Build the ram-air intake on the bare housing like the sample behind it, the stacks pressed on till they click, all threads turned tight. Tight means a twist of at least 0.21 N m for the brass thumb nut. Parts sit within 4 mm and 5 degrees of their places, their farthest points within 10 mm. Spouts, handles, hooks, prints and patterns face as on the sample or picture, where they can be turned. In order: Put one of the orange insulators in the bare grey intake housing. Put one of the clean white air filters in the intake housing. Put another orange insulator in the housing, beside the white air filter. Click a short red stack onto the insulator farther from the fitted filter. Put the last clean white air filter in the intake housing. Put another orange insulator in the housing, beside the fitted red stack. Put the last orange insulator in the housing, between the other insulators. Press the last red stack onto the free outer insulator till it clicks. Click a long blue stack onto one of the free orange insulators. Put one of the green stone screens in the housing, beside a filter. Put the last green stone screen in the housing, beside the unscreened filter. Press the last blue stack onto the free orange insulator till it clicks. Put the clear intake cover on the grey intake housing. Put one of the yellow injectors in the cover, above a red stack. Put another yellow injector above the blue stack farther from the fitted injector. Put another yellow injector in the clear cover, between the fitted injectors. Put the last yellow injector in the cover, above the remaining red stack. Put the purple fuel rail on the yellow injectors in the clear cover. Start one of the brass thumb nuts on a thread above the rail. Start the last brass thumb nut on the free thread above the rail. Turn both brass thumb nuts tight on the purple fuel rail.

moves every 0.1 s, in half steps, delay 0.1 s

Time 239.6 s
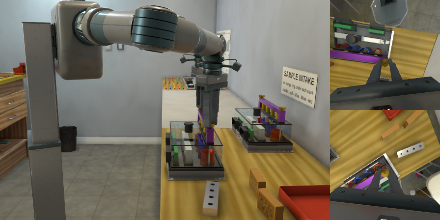C513 R538575508500600500426500433027e490496439 L538575581500600500481500598028e495479650

R495498503502654499500 L497500499500658500500e500524504
R497498502502654499500 L496500500500658500500
R497498502502654499500 L496500500500658500500
R497498502502654499500 L496500500500658500500e501520502
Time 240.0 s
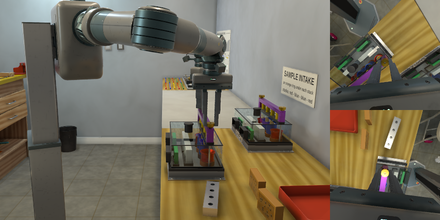C513 R538575508500600500401500511027e490496439 L538575581500600501562499578027e496482651

R497498502502654499500 L497500502500660500500
R497498502502654499500 L497500502500658500500
R497498502502654499500 L497500502500658500500e501520502
R498498501500654500500 L497500502501658502500
